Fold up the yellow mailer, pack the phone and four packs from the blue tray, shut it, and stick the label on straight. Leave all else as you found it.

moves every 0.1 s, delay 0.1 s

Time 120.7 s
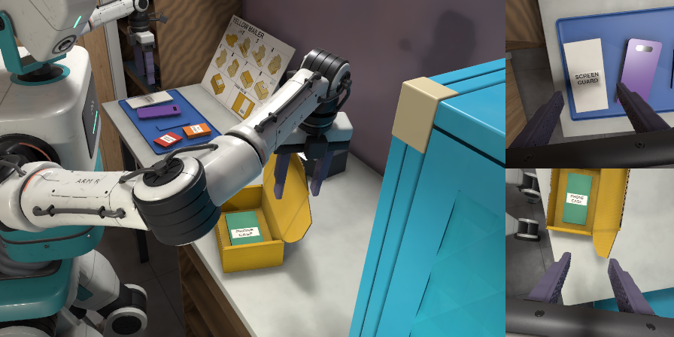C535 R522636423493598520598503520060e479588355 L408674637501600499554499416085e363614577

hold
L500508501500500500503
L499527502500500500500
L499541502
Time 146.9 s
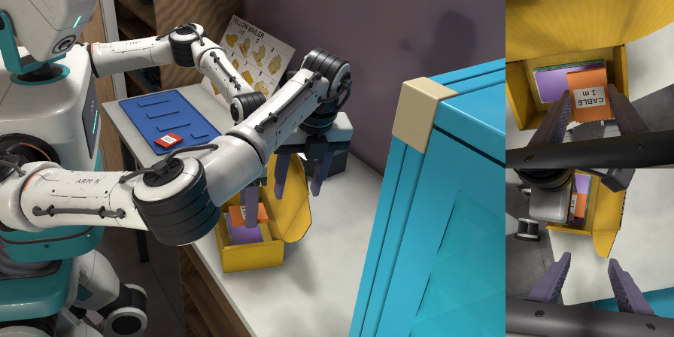C535 R522636424493598520598503520060e479588355 L500673449501600500520500402056e464598514

hold
hold
L500517501
L500534500
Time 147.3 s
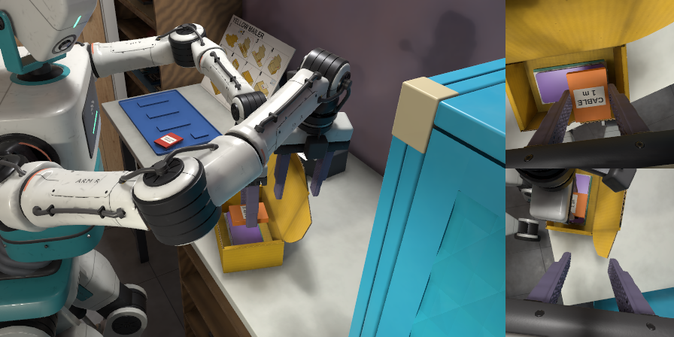C535 R522636423493598520598503520060e479588355 L501674449501600500519500402056e464598515

L501536500
L501529500
L500521500
L500514500
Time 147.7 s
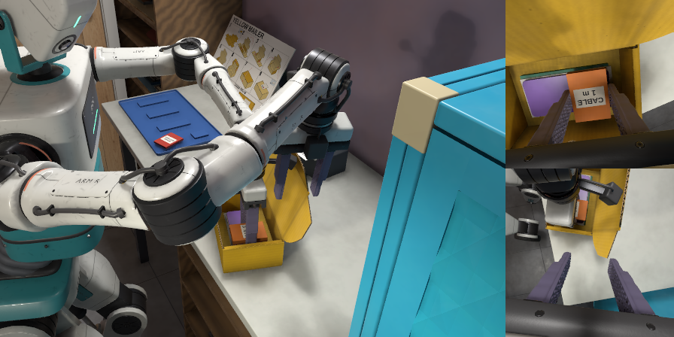C535 R522636423493598520598503520060e479588355 L501689449500600500519500402056e465608514

L500508500
Le500499499
hold
hold
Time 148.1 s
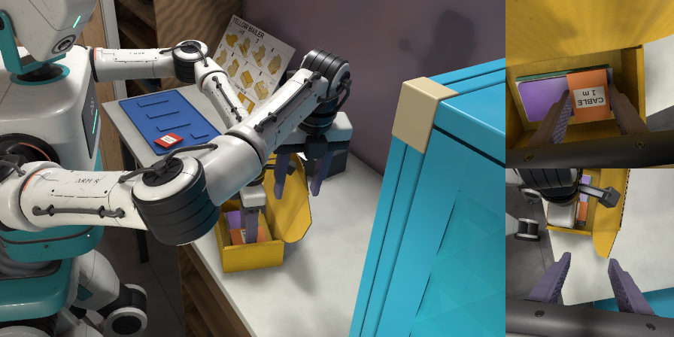C535 R522636423493598520598503520060e479588355 L501691449500600500519500402056e465608513

L500500500
hold
hold
hold
L500500500500500500515
L500500500500500500512
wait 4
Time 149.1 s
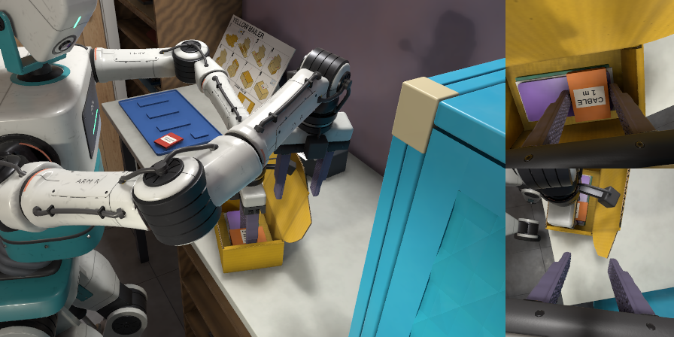C535 R522636423493598520598503520060e479588355 L501691449500600500519500402067e465608514

L500499500
L500478501500499500500
L498451504
L488451521500497500500
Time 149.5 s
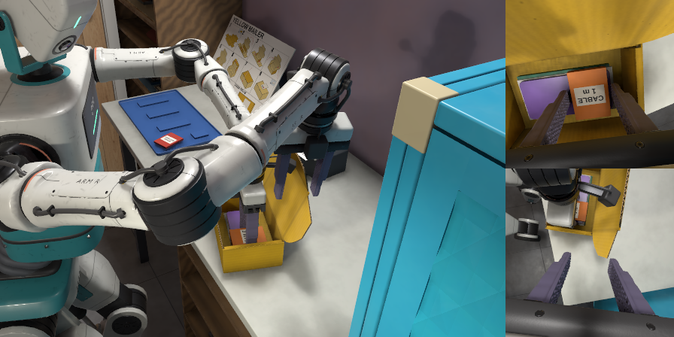C535 R522636423493598520598503520060e479588355 L501687449500600500520500402068e465606514

L476468540500493500500e485476546
L470484553500491501500e479484556
L468493558500490501500e473492559
L467499559500490501500e468496557
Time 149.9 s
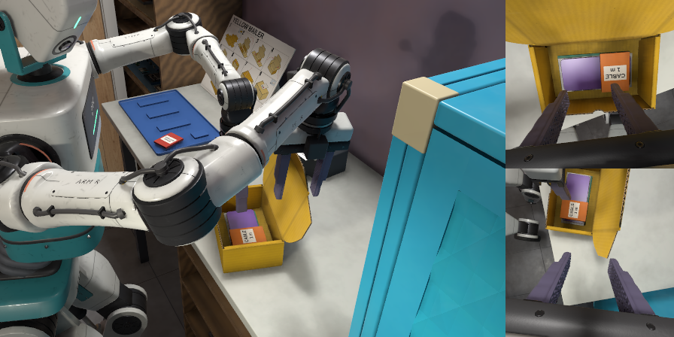C535 R522636424493598520598503520060e479588355 L492671465501600500528499404068e459596532

L466501559501490501500e462498555
L465501560501490502500e457501551
L465501560501490502500e451505549
L466502559501490501500e446506544
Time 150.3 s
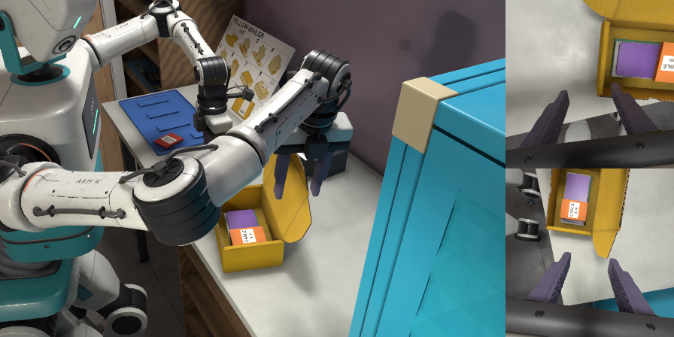C535 R522636423493598520598503520060e479588355 L478670491502600499542499409068e442595558

L466503559500490501500e440507538
L466503559500489501500
L465503559501490502500
L465504559501490502500
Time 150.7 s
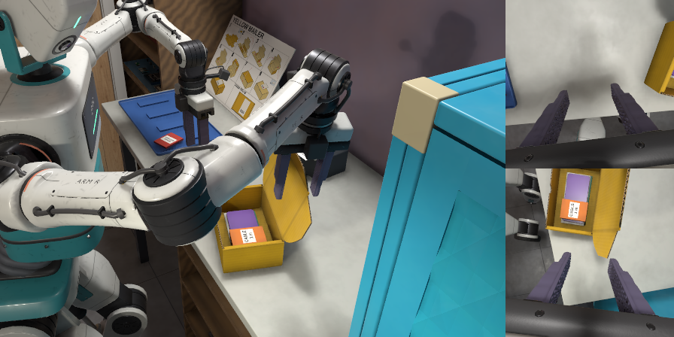C535 R522636423493598520598503520060e479588355 L464671517502600499556498417068e415599576

L466504559501490501500
L465504559501490501500
L465504560501490501500
L466504560501490501500
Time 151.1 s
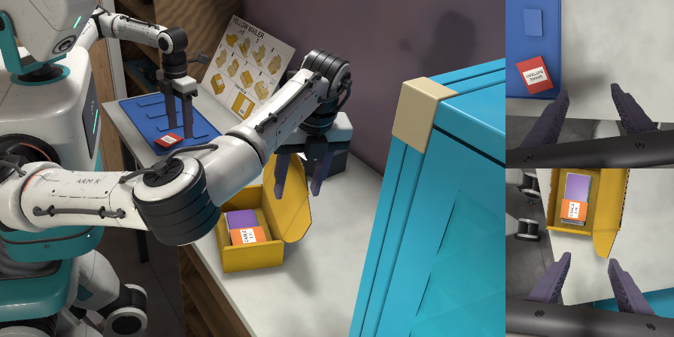C535 R522636424493598520598503520060e479588355 L449672543502600499568498427068e383608582

L467504558501490501500e451520486
L476503539501493501500e471512490
L490502515501497501500e491504496
hold
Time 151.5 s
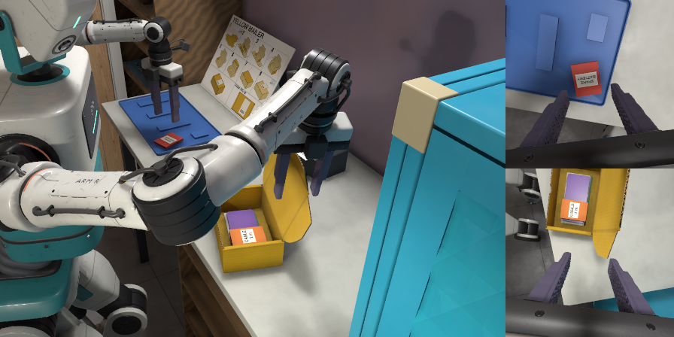C535 R522636424493598520598503520060e479588355 L436673566501600499577498437068e361616577

hold
hold
hold
L501522499
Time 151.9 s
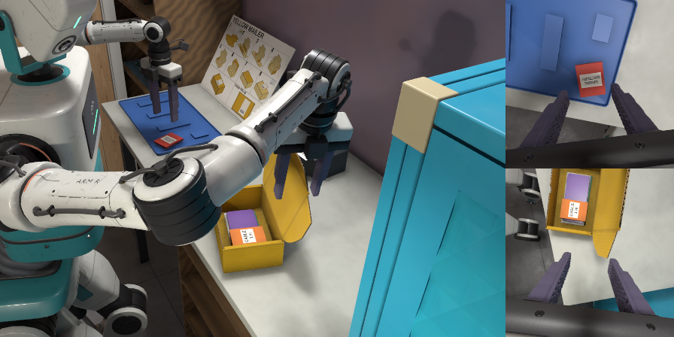C535 R522636424493598520598503520060e479588355 L436673567501600500578499437068e362616577

L501542498
L500541498
L500532499
L500525499
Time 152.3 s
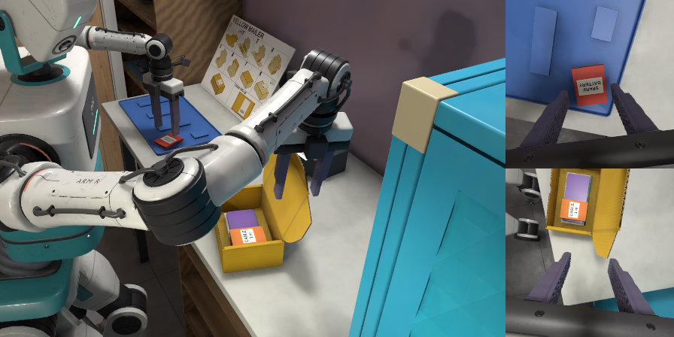C535 R522636424493598520598503520060e479588355 L436687566500600500578500437068e362615577

L500518500
L500509500
hold
L500500500
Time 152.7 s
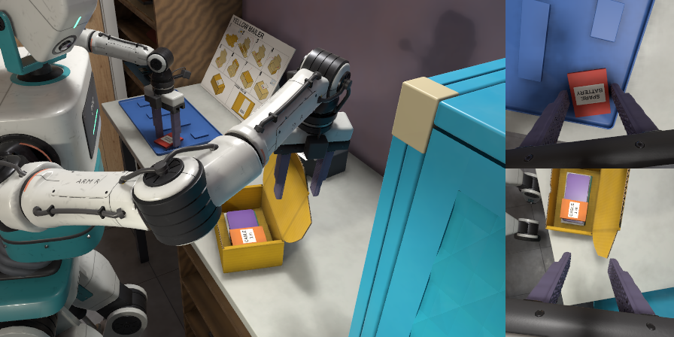C535 R522636424493598520598503520060e479588355 L436695566501600500578500437068e363614578

hold
L500500500500501500460
L500500500500501500460
L500500500500500500460
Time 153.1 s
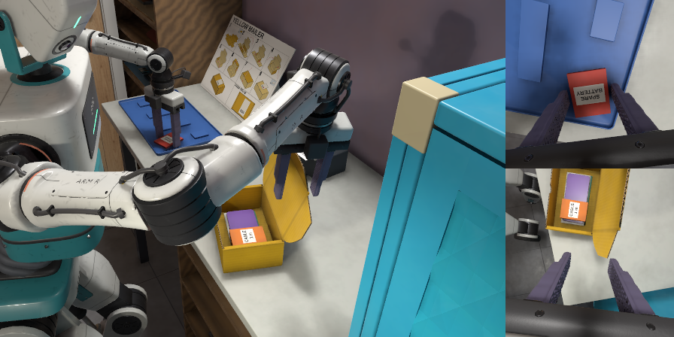C535 R522636423493598520598503520060e479588355 L436695566501600500577499436068e363614578

hold
hold
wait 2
L500500500500500500460
L500495500500500500490
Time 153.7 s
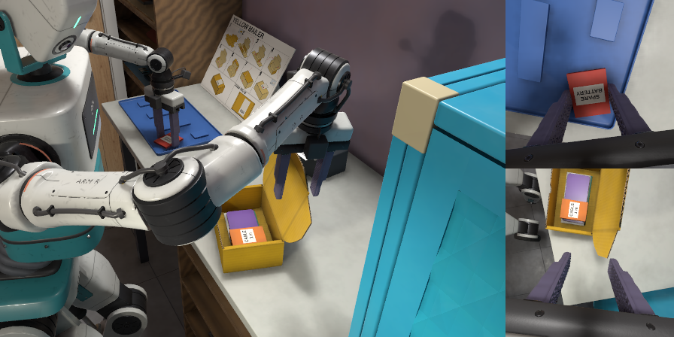C535 R522636423493598520598503520060e479588355 L436695566501600500577500437057e363614578

L501472499500500500490e497505498
L504450494500501500490
L514454477500505500500
L525470460500508501500
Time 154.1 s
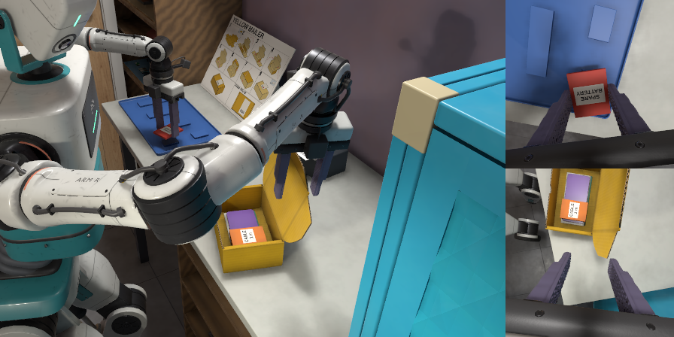C535 R522636424493598520598503520060e479587355 L438681564501600500576499436057e365614578

L532484450500510501500
L534493446499511500500
L534496445499511499500
L535496445499511500500
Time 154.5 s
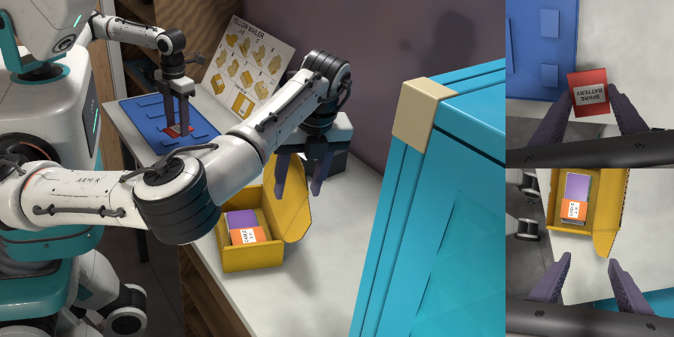C535 R522636423493598520598503520060e479587355 L450675544500600501567501426057e385607582

L535495445499511500500e569480487
L535495445499511499500e566482480
L535494445499511499500e562486475
L535494445499511499500e559486468
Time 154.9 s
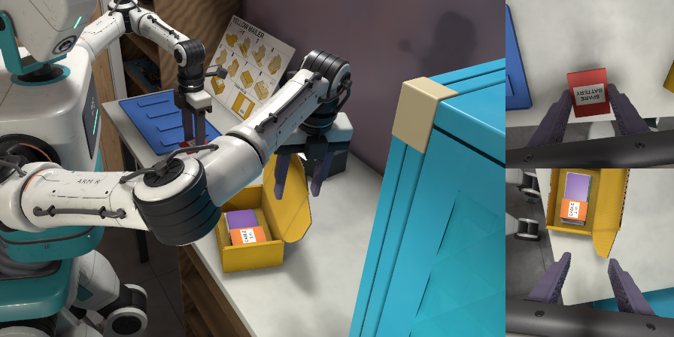C535 R522636423493598520598503520060e479587355 L466672517500600501552501414057e423597572

L536495445499511499500
L537495445499511499500
L536498445499511499500
L536501446499511499500e541500452
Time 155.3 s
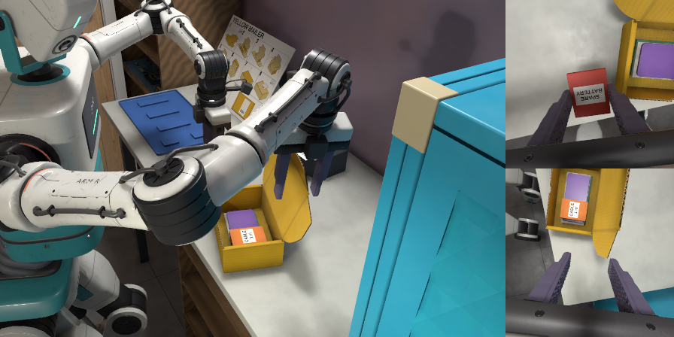C535 R522636423493598519598503520060e479588355 L482670492500600501536501407057e446594553

L537505446499512499500e536503450
L535509451499511499500e530507451
L522508470499507499500
L508503490
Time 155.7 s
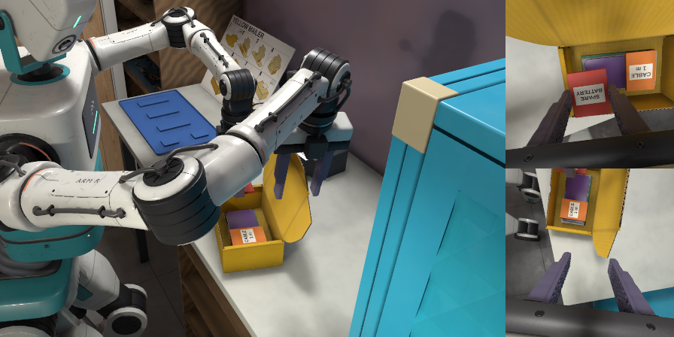C535 R522636423493598520598503520060e479588355 L495672472499600501522501402057e458596536

hold
hold
hold
hold
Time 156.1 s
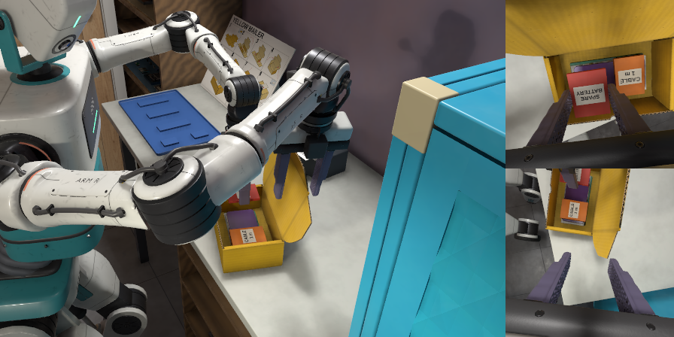C535 R522636424493598520598503520060e479588355 L496673469501600500520500402057e459596534

L500517501
L500534501
L500536500
L501529500
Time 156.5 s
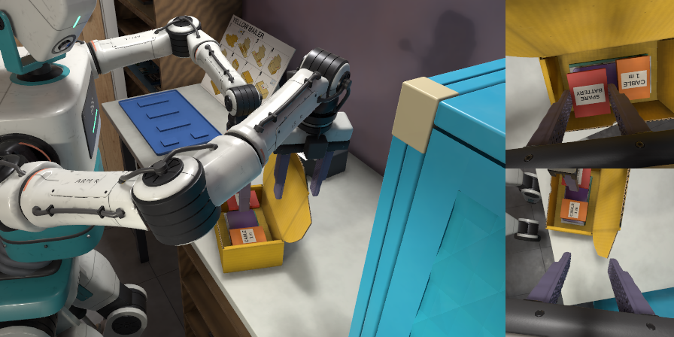C535 R522636423493598520598503520060e479588355 L497683469500600500520500402057e460603533

L500521500
L500515500
L500508500
Le500496499
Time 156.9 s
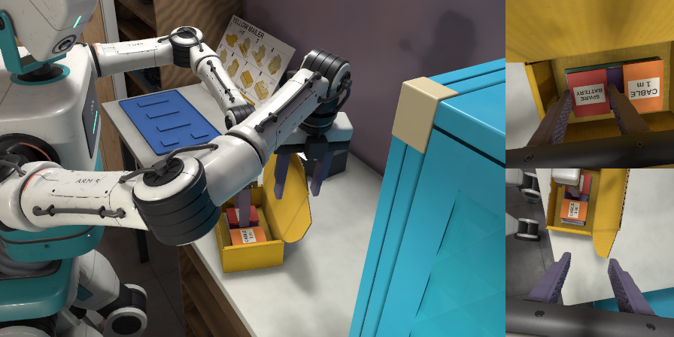C535 R522636423493598520598503520060e479588355 L497691469500600500520500402057e460606533

hold
hold
L500500500
hold
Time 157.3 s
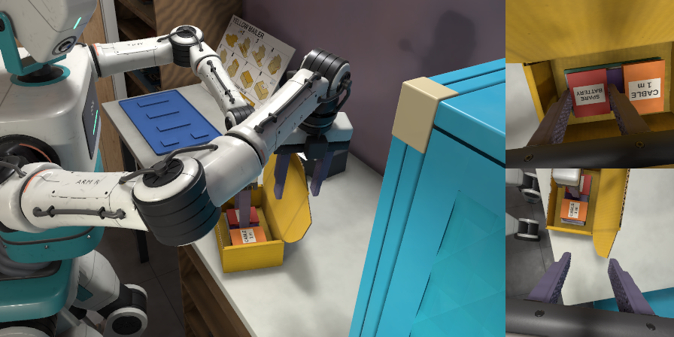C535 R522636423493598520598503520060e479588355 L497691469500600500520500402057e460605532

hold
hold
L500500500500500500514
L500500500500500500510
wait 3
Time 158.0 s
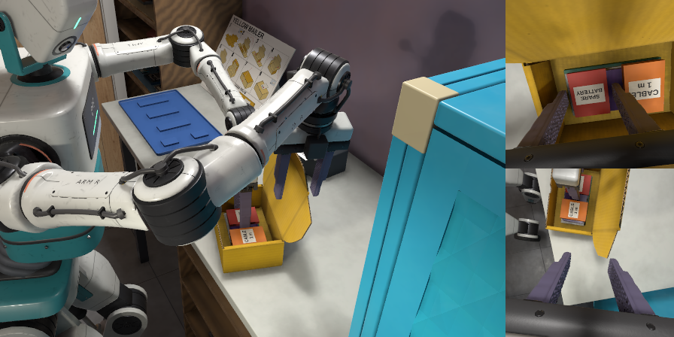C535 R522636423493598520598503520060e479588355 L497691469500600500520500402071e460605532

hold
L500499500
L500482500
L500460501500501500500
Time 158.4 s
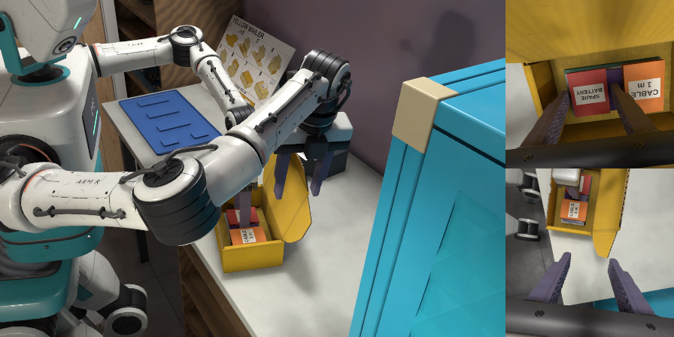C535 R522636423493598520598503520060e479588355 L497690469500600500520500402067e460605532

L502452507499508499500
L504455513498516498500
L506465518498522498500e488485518
L507474520498524498500e489489516
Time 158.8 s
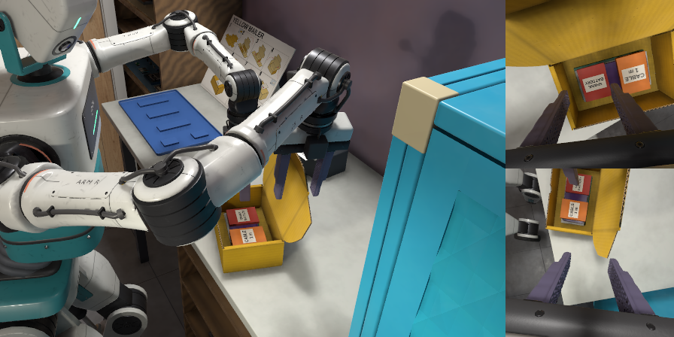C535 R522636423493598520598503520060e479588355 L498670473503600497503497400067e457597537

L507480520498525498500
L507483520498526497500
L507484520498525497500
L507483520498525497500
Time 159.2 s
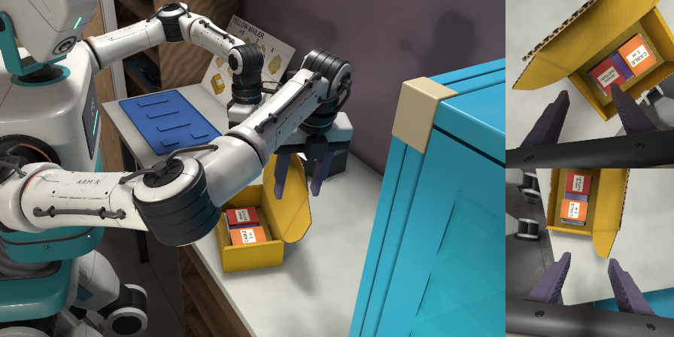C535 R522636423493598520598503520060e479588355 L501661482505600492464495407067e452594545

L507484520498526497500
L506484520498526497500
L506483519498525497500
L506483520498525498500e493497507
